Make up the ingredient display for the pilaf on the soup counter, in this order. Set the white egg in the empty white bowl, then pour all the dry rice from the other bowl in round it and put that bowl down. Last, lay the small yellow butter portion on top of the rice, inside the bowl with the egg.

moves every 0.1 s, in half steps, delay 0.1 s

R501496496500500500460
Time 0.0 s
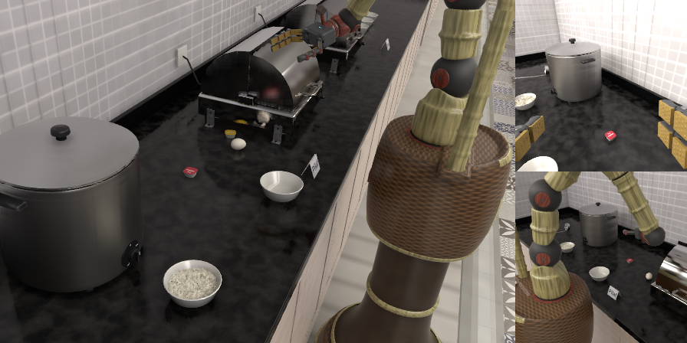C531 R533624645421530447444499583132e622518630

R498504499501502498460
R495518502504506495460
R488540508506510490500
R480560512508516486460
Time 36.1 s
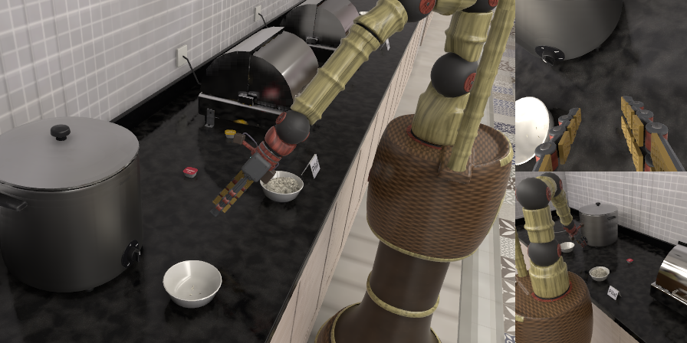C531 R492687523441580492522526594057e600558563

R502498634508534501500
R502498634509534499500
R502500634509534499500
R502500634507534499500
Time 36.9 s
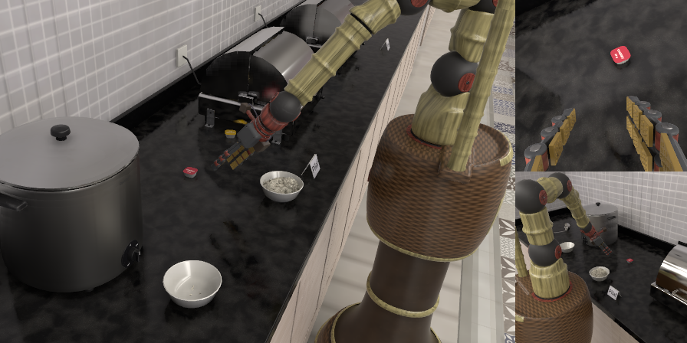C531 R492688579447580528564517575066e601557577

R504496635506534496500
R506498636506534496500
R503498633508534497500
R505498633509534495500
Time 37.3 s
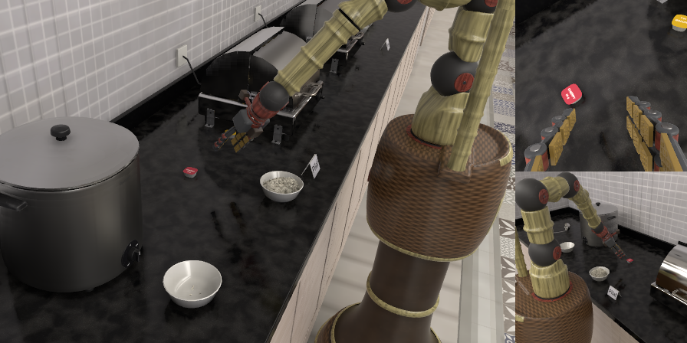C531 R493688608457580542580512558066e596557584

R505498633507534494500
R505498633504534495500
R505498633504534495500
R506500631505534493500
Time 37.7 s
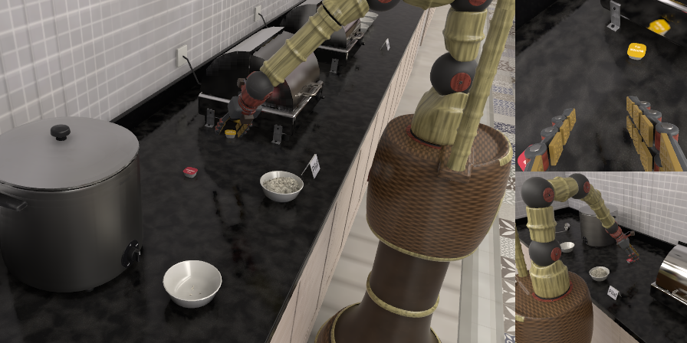C531 R493689636472580554593507537066e588559592

R505506627505532493500
R505514623504528495500
R505524607503524497500
R505534586501518496500
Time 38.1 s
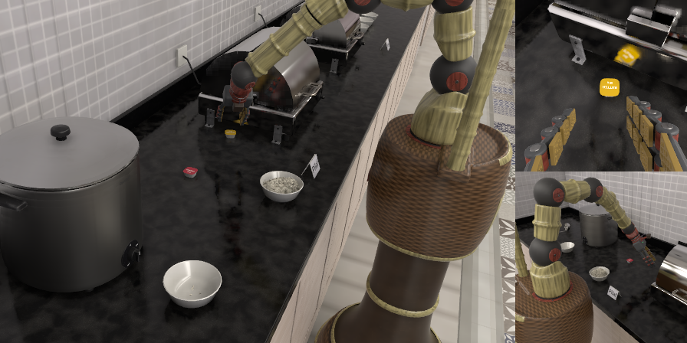C531 R494691663489579560599502515066e578565604

R504536555
R502530529502502501500
R503516510
hold
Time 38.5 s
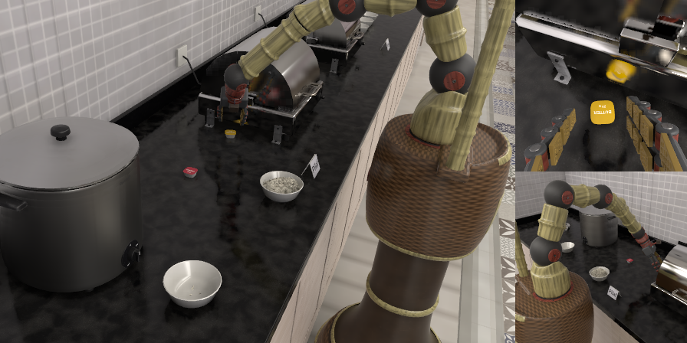C531 R494698675496579561600500507066e573573610

hold
hold
R503498503
hold
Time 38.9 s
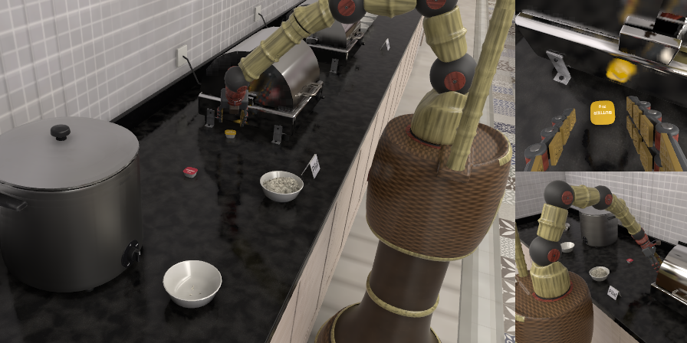C531 R494699675495579561600500507066e573574610

hold
R504498501
hold
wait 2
R503512508
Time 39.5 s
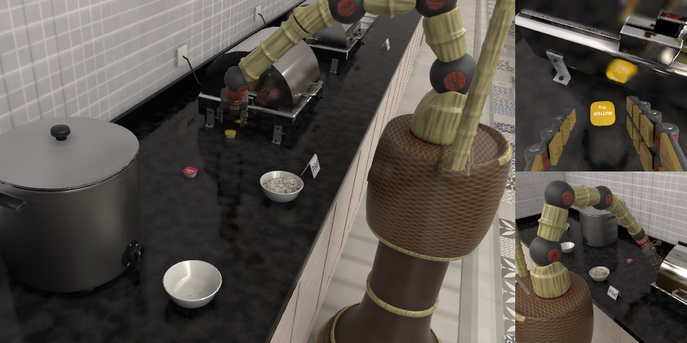C531 R494699676495579561600500507066e573574611

R502528516
R504542523
R500544526500500500473
R504540523
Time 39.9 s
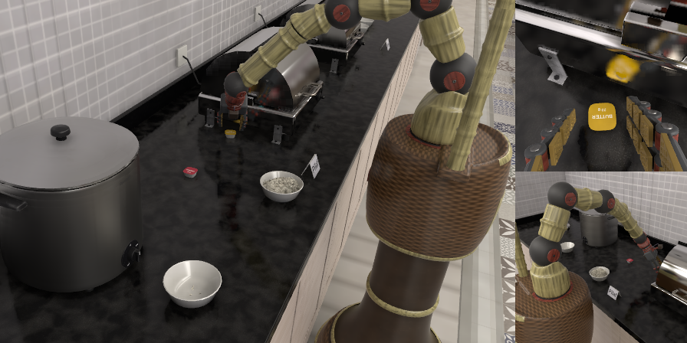C531 R494706679496579561600500507066e571578613

R502528518
R503512510501500503500
hold
hold
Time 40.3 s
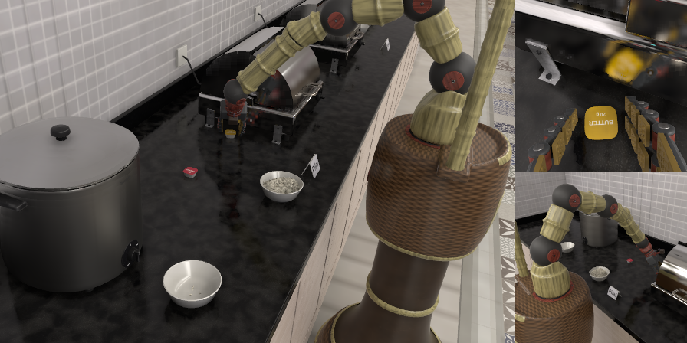C531 R494712682496579562600500507058e569584615

hold
hold
hold
hold
hold
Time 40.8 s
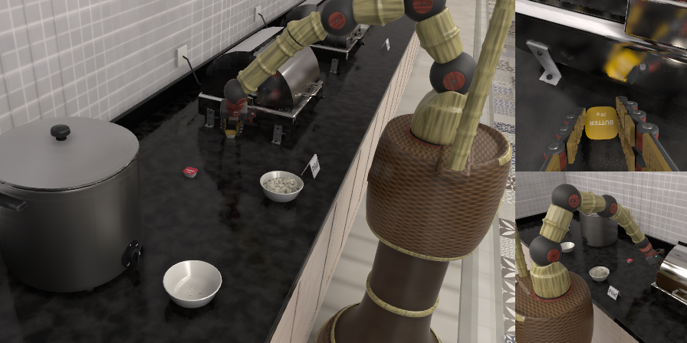C531 R494712682496579562600500507039e569584615

R504496501500500500495
R502492501
R502478501
R504460500
R507434492
R514412482500498500500
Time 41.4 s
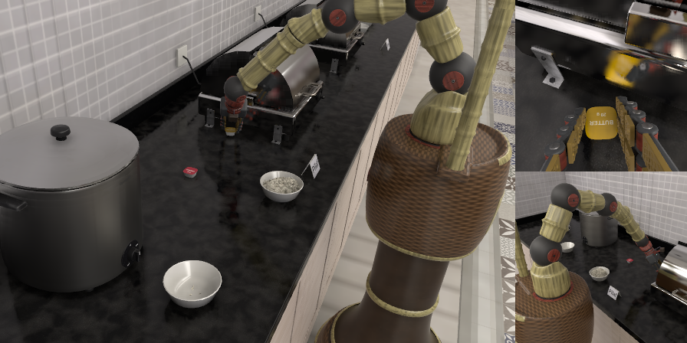C531 R494708682495578562600500507039e570581615

R524410456498494499500
R537424429498490499500
R546450406501488498500
R552472391501486498500
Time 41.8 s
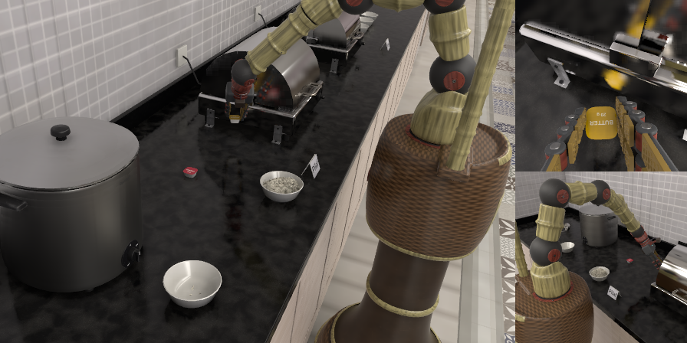C531 R498691673492579561599501512038e579565608

R556490387499484497500
R554496386498484499500
R556498387498486499500
R557496385499484497500
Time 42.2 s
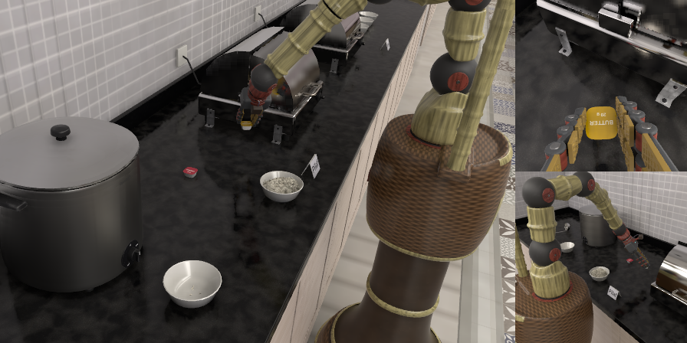C531 R509687649485578560597501523038e590555596

R557496385499484497500
R557496385498484499500
R557498385498484499500
R557498383498484499500e542488459
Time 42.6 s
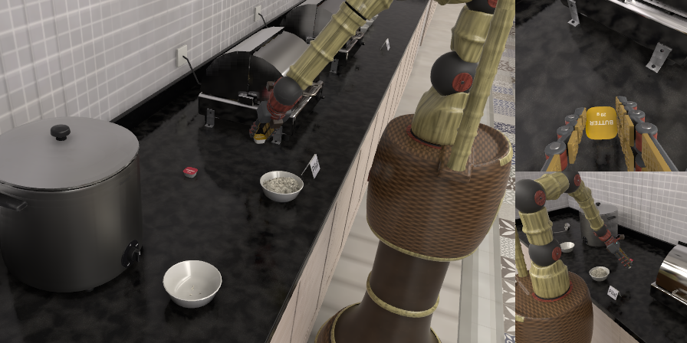C531 R520686624478578559594501535038e602550586

R557498385498484499500e542492461
R555500388499484497500
R548504401497486497500
R540512417497488497500
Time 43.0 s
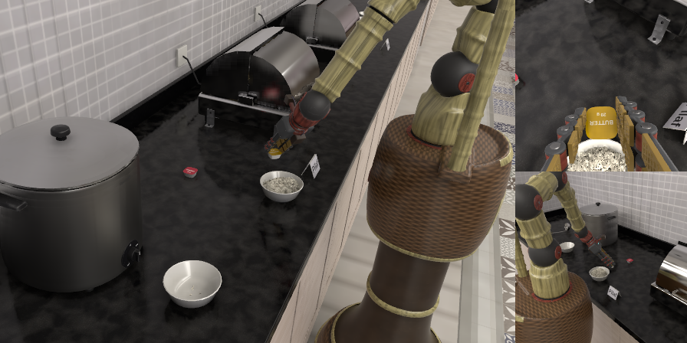C531 R531686599471578556589500546038e612547577

R528520446498492499500
R515522474
R507514492
R504504500
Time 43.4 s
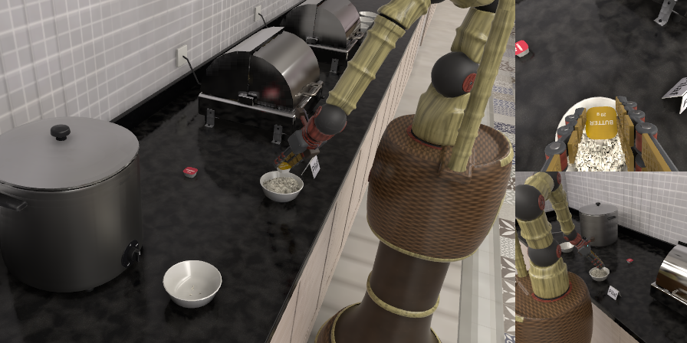C531 R537690586468578554586500551038e613549572

hold
hold
hold
hold
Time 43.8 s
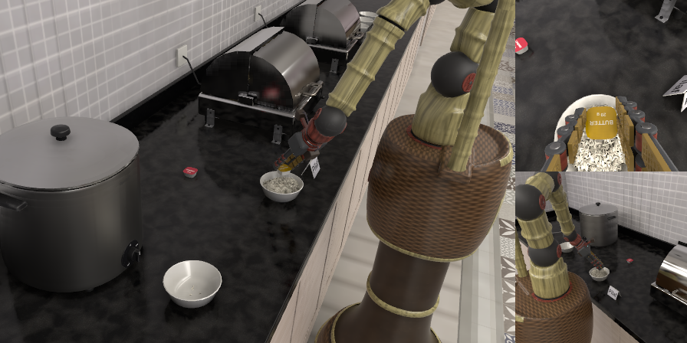C531 R537691586468579553586500551038e613549572

R501496498
hold
hold
hold
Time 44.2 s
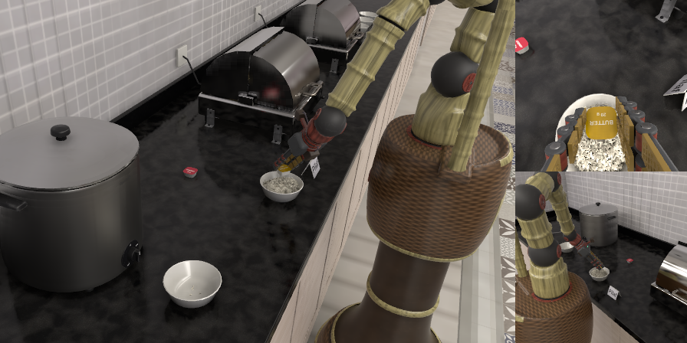C531 R537691586468579553586500551038e613549572

R503514503
R501532503
R501538503
R499532502500498500512
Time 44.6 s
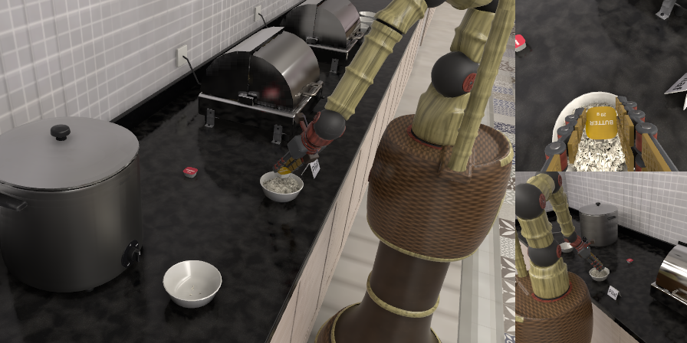C531 R537695586469579553586500551038e611552571

R504518501
R504502501
hold
hold
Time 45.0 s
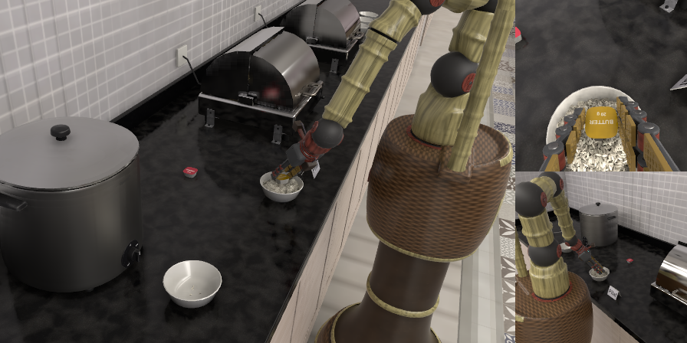C531 R537699586468578553586500552044e609555570

hold
R502498501
hold
hold
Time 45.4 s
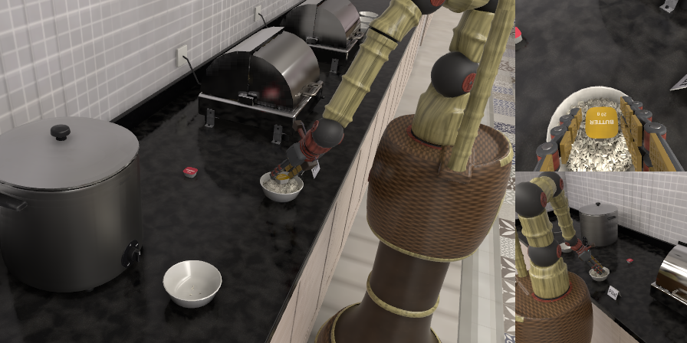C531 R537699586468579553586500552050e609555570

hold
hold
hold
hold
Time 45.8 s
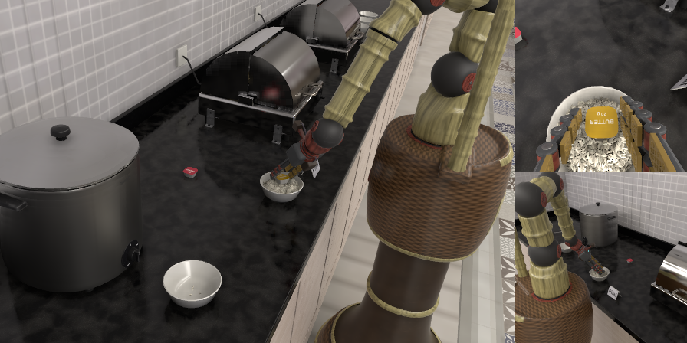C531 R537699586468579553586500552050e609555570

hold
hold
R505478498
R509458493
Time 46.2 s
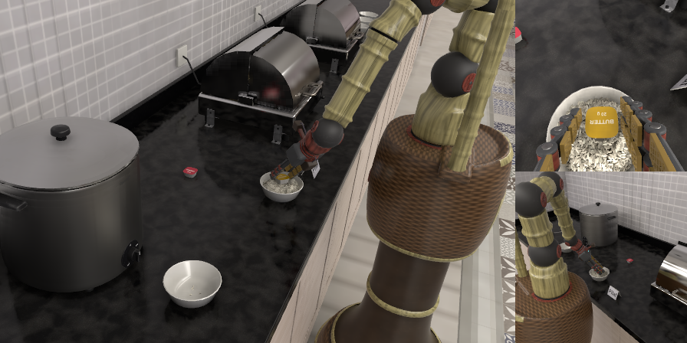C531 R537699586468579553586500552050e609555570

R514432486
R524416484
R538404485
R556406488
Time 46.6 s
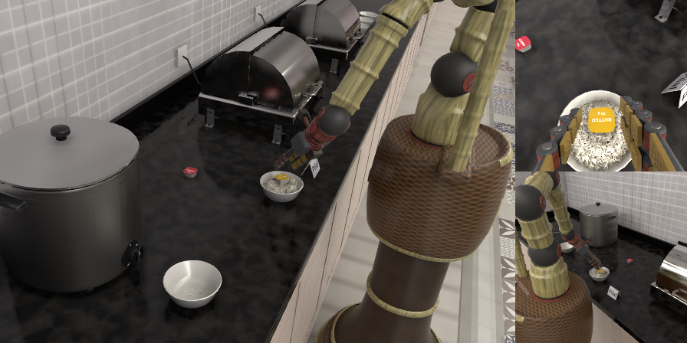C531 R539687583468578553585500552050e616545572

R571416496
R573432501
R557452503
R535468503
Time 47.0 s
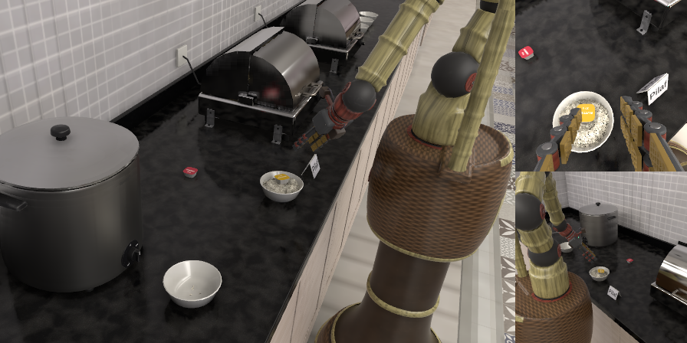C531 R553669581467578552585501552050e633533578

R517484500
R506494500
hold
hold
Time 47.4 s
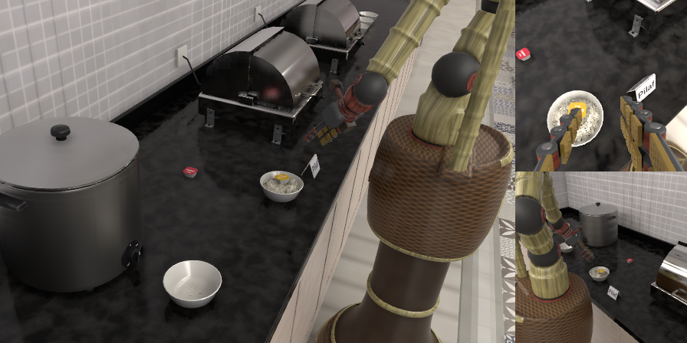C531 R557665581468578553585500552050e637531580

hold
hold
hold
R504496501
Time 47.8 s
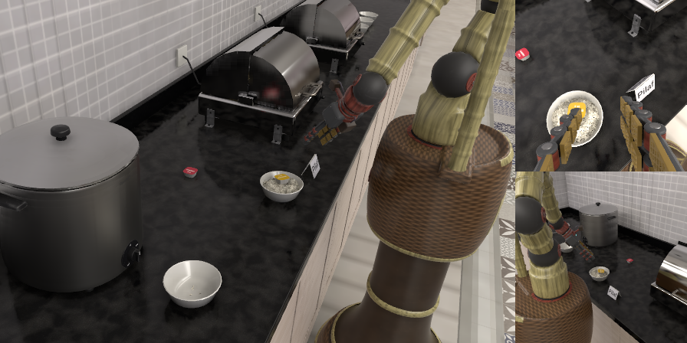C531 R557665581468578553586500552050e637531580

hold
hold
hold
hold
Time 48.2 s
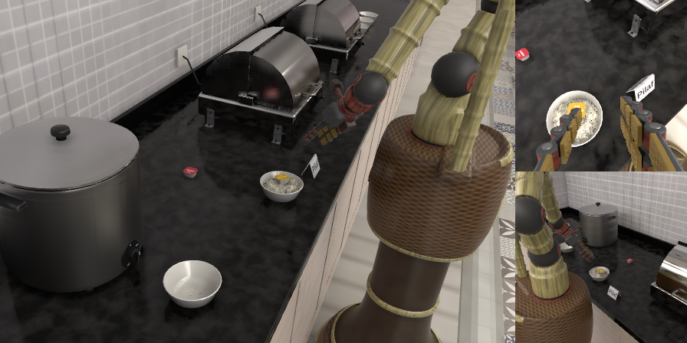C531 R557665581468578553586500552050e637530580

hold
hold
hold
hold
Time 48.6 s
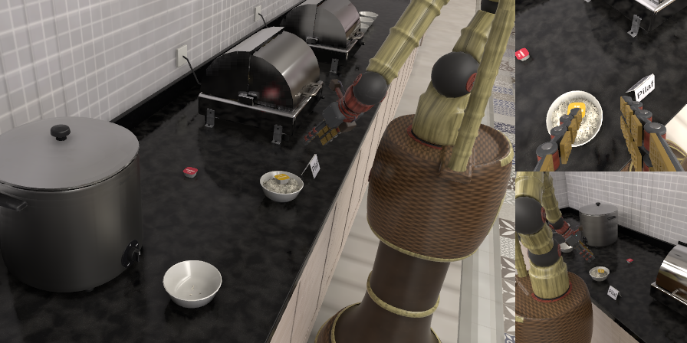C531 R557665581468578553586500552050e637530580

hold
hold
hold
hold
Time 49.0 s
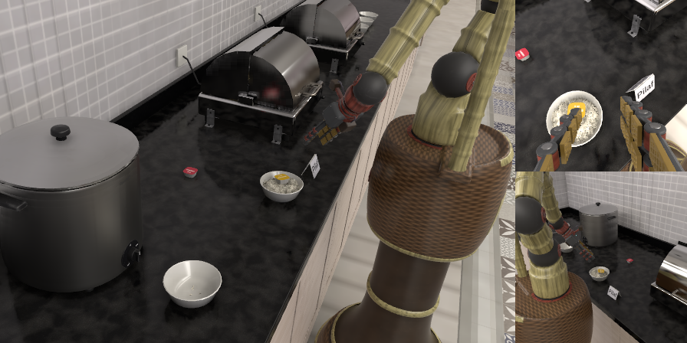C531 R557665581468578553586500552050e637530580

done
